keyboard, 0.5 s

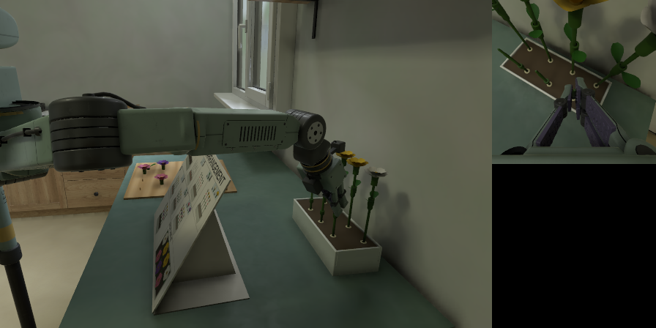R 222 318 687, 46 81 37, 65 -2 -76, 4. Base. Camera 465, 1 31 95, 100 -2 0

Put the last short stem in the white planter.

> f27 x4
